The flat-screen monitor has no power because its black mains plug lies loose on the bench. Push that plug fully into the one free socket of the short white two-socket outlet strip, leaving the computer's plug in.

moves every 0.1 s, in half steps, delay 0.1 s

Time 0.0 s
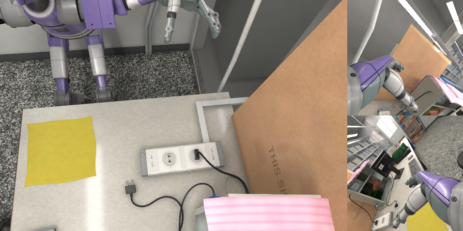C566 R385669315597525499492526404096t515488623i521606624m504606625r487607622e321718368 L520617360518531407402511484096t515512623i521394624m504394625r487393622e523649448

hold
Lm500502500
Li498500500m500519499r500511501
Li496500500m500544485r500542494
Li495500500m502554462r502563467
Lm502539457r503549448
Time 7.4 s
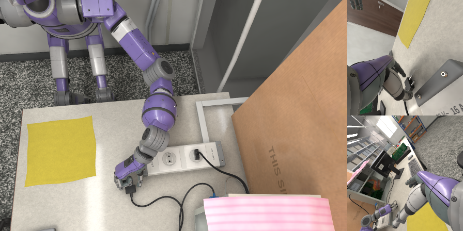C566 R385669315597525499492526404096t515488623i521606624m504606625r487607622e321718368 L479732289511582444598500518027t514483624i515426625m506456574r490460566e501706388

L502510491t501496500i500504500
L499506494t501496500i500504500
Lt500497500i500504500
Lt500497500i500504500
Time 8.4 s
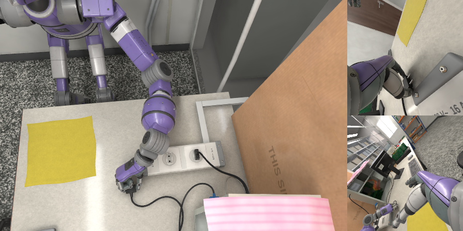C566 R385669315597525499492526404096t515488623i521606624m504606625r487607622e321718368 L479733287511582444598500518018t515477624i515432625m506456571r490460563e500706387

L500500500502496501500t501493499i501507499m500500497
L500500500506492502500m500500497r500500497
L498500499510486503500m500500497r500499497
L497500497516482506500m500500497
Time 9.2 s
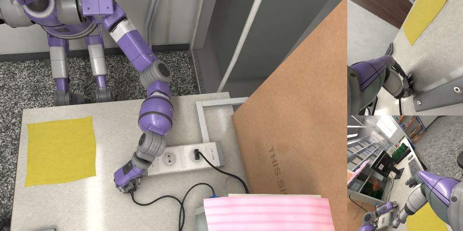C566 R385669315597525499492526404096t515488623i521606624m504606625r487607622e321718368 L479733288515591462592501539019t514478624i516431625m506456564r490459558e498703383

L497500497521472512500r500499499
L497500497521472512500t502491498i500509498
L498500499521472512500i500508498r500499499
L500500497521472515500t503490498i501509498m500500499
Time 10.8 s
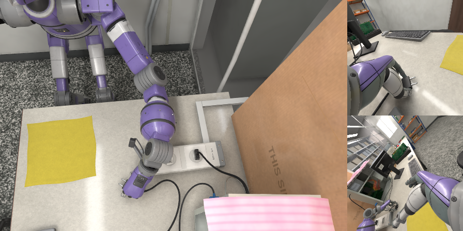C566 R385669315597525499492526404096t515488623i521606624m504606625r487607622e321718368 L477733289471595510534501594018t514477624i516431625m506455563r490457556e494700379

L502504504506472524500
L501504506505472525500
L501504506502472525500
L502506507501472524500t505484496
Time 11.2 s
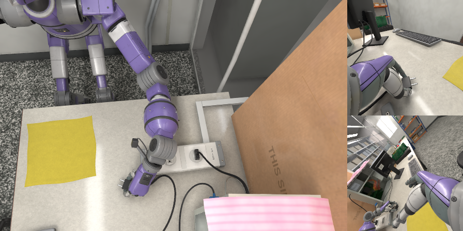C566 R385669315597525499492526404096t515488623i521606624m504606625r487607622e321718368 L477733290453588506513501599018t514477624i516431625m506455563r490457556e497705383

L501506506502474523500
L501504506500480518500
L500504503500484513500
L500504503501490508500
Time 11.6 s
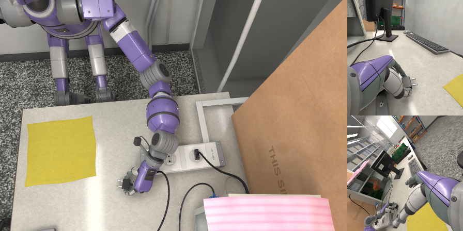C566 R385669315597525499492526404096t515488623i521606624m504606625r487607622e321718368 L476733291439579497495500600018t515476624i516431626m506455563r490457556e499711389

L499502502501496506500
L500502500
hold
hold
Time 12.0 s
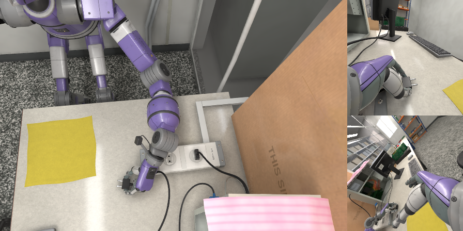C566 R385669315597525499492526404096t515488623i521606624m504606625r487607622e321718368 L476733291436576494491500600018t515476624i516431626m506455563r490457556e499712390

L499496502499498494500t505485497i501517495
L499488502501498490500
L499474502500500484500
L500462500501500477500
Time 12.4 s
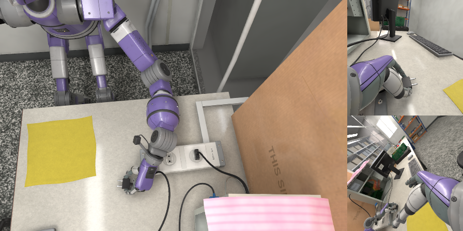C566 R385669315597525499492526404096t515488623i521606624m504606625r487607622e321718368 L476732291439579494490500599018t516476624i515431625m506455563r490457556e499712391

L503458503502498470500
L509458508501496464500
L515464513501498464500
L520470517502498463500t502487497i502514496r500500499
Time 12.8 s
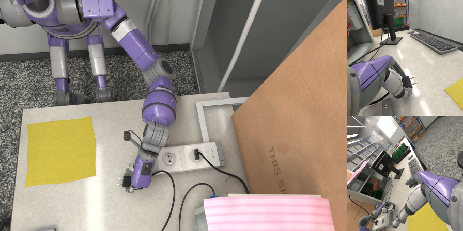C566 R385669315597525499492526404096t515488623i521606624m504606625r487607622e321718368 L478724292457590494489502599018t516477624i514431625m506455563r490457556e502706389

L524474518502498463500t501489498i502513497
L526476519502498463500t500487497i502514496
L526476519501496462500t501485497i503516496e517472504
L526476519501496462500t501484496i503517495
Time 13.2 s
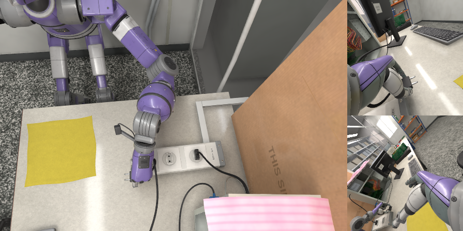C566 R385669315597525499492526404096t515488623i521606624m504606625r487607622e321718368 L484719296483598495488503599019t517477624i515431625m506455563r490457555e505701390

L526476519502498463500
L526478519502498463500
L525480520502498463500
L525480520501498462500
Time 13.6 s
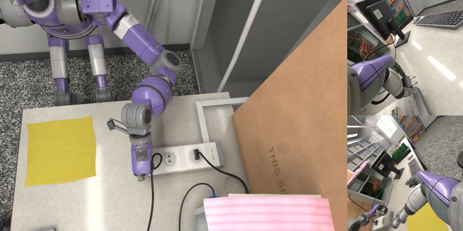C566 R385669315597525499492526404096t515488623i521606624m504606625r487607622e321718369 L491714300512599496488506599018t516477624i515431625m506455563r490457555e508696390

L526484519501498462500
L526490519501498462500
L524500518502496463500
L524504518502496463500
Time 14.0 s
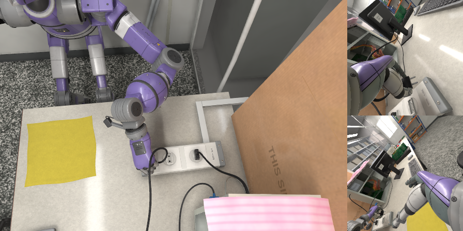C566 R385669315597525499492526404096t515488623i521606624m504606625r487607622e321718369 L498710304540592497488509599018t516477624i515431625m506455563r490457555e510694391

L524506518501498462500
L524508518501498462500
L526512519501498462500
L524512518501498464500
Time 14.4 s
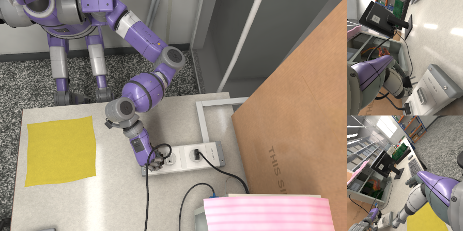C566 R385669315597525499492526404096t515488623i521606624m504606625r487607622e321718369 L504711308564577499489511599018t516477624i515431625m506455563r490457555e511694393

L524512518501498464500
L521514515501498467500e507500511
L517516511502498476500
L511514509500498484500
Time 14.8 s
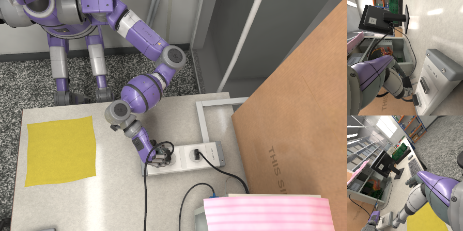C566 R385669315597525499492526404096t515488623i521606624m504606625r487607622e321718369 L510713312582557501490512599018t516477624i515431625m506455563r490457555e512695395

L508514506499500492500t501485496
L503510503498500496500
L500506500
hold
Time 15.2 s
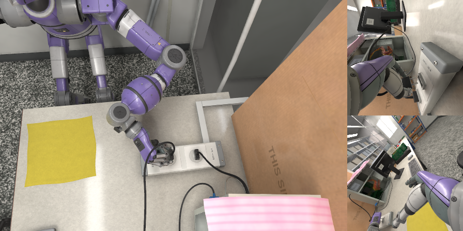C566 R385669315597525499492526404096t515488623i521606624m504606625r487607622e321718369 L512716313586550502491513599018t515477624i515431625m506455563r490457555e512696396

hold
hold
L499502502501500496500
L499504502501500490500
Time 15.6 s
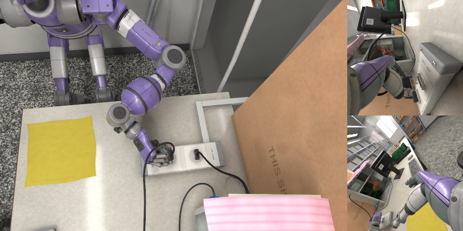C566 R385669315597525499492526404096t515488623i521606624m504606625r487607622e321718369 L512716313587549502491513599018t515477624i515431625m506455563r490457555e512696396

L500508500501500483500
L500512500502500478500
L497514500502500478500
L497512500503500481500
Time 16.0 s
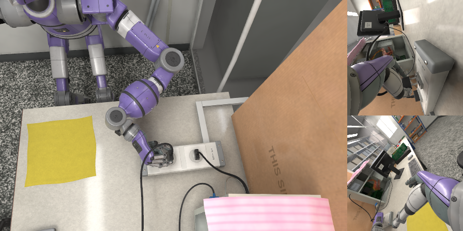C566 R385669315597525499492526404096t515488623i521606624m504606625r487607622e321718369 L512718313592538503492512599018t515477624i515431625m506455563r490457555e511698395

L500510500
L500508500500500497500
hold
hold
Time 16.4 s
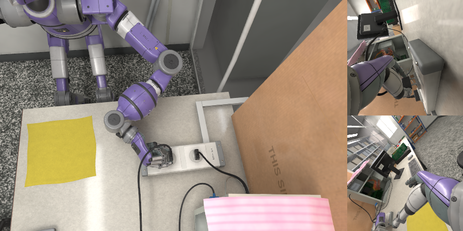C566 R385669315597525499492526404096t515488623i521606624m504606625r487607622e321718369 L512719313595532504492512599018t515477624i515431625m506455563r490457555e509699394

hold
L500502503
L500504503500502500500
L499504502t503485497
L498506499
L500508500
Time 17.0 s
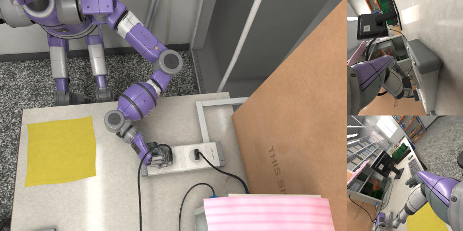C566 R385669315597525499492526404096t515488623i521606624m504606625r487607622e321718369 L512720313595532503493512599018t515477624i515431625m506455563r490457555e509700395

L500510500
L499512502
L499514502
L499516502
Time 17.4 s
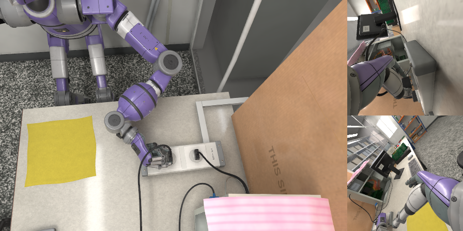C566 R385669315597525499492526404096t515488623i521606624m504606625r487607622e321718369 L512722313595532503493512599018t514476624i515431625m506455563r490457555e509701395

L502518501
L502518501t506486497
L502514501
hold
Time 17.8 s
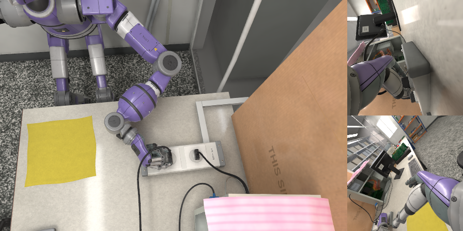C566 R385669315597525499492526404096t515488623i521606624m504606625r487607622e321718369 L512724313595532503493512599018t513476623i515430625m506455563r490457555e509702395

hold
L502506501t506490498i502514497
L500504500t502496499i501505499
L500502500t500501500i500499500
L500500500500500500500t500501500i500499500
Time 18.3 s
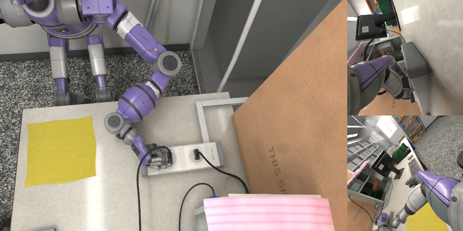C566 R385669315597525499492526404096t515488623i521606624m504606625r487607622e321718369 L511724313595532503493512599019t512476623i515429626m506455563r490457555e509702395

L500496500502500501500t500502500i500499500
L500490500505498504500t500502500i500498500
L501484498506496508500t500503500i500497500
L503478497508496512500t500502500
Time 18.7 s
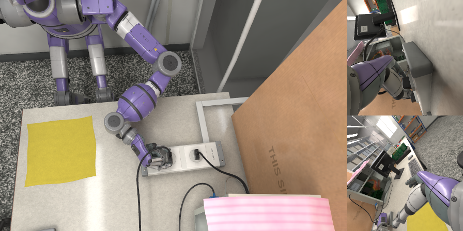C566 R385669315597525499492526404096t515488623i521606624m504606625r487607622e321718369 L511723313594534505492509599023t512479623i515426626m506455563r490457555e509701394

L503476497509494510500t501501501m500501503r500501503e500480487
L503476497509494510500t502501501m500501507r500501505
L500482497508496509500m500502507r500501505
L498488499505498507500t502501500m500500506r500501506
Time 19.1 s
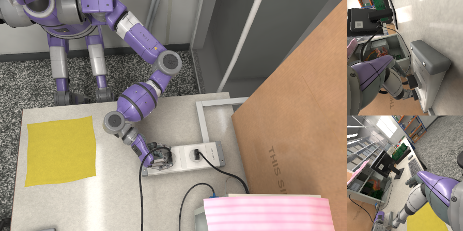C566 R385669315597525499492526404096t515488623i521606624m504606625r487607622e321718369 L512718312591540511487502599025t513481624i515425626m506457568r490458559e508698392

L500494500m500500504r500501505
Lm500499503r500501504
hold
hold
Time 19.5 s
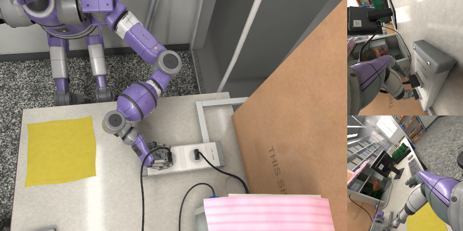C566 R385669315597525499492526404096t515488623i521606624m504606625r487607622e321718369 L512717312590542512487500599026t515481624i515424626m506457573r490460565e508697391

Lt500498500i500504500m500500501r500500501
Lt500492500i500510500
Lt500488500i500513500
Lt500489500i501514500
Lt500490500i501507499
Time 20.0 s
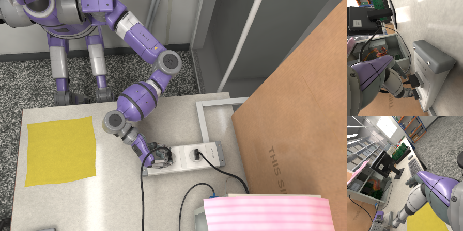C566 R385669315597525499492526404096t515488623i521606624m504606625r487607622e321718369 L512717312590542512487500599011t515472624i515435626m506457574r490460566e508697391

Lt501500500i501504499
Lt501496499i501508498m500500499r500500498
Lt500497500i500501500m500500501r500501500
Lt500497500i500501500m500500499r500500499
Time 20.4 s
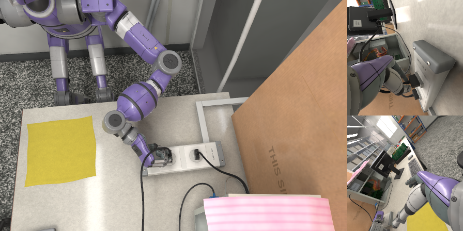C566 R385669315597525499492526404096t515488623i521606624m504606625r487607622e321718369 L512718312590542512487500599003t515468624i516443625m506457574r490460566e508697391

L500500500t500493498i501506498m500500498r500500498
Lt501490497i502510497m500500497r500500497
Lm500500497r500500497
Lt500496499i501505499m500500497r500500497
